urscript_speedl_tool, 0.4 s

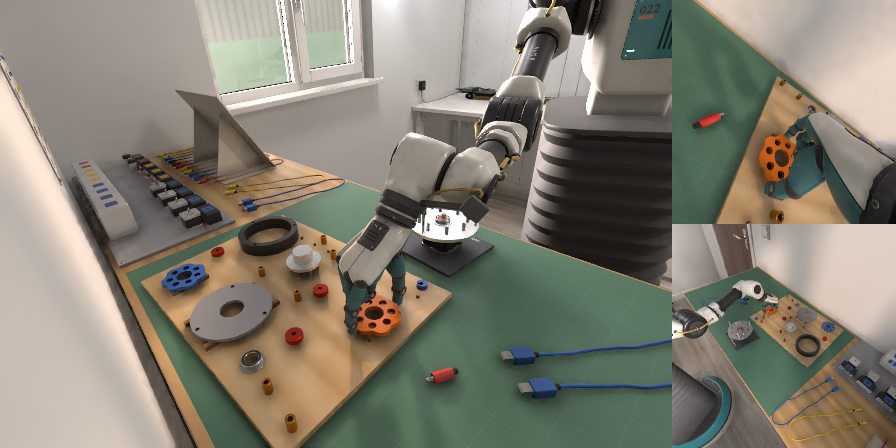R 25 359 379, 0 100 0, -81 0 -59, 49, tips 15 2 124, 15 89 126, 6 44 70, -9 40 62, -21 39 56. Base. Camera 387, -4 48 88, 100 9 0

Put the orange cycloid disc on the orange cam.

speedl(in_tool([-0.001, -0.001, -0.101, 0.00, 0.00, -0.02]), a=5)
rq_move(164)
set_thumb([0.000, 0.000, 0.000])
set_index([0.000, 0.000, 0.000])
set_middle([0.000, 0.000, -0.007])
set_ring([-0.002, 0.000, -0.006])
set_little([-0.001, 0.000, -0.003])
set_base([0.000, 0.000, 0.000])
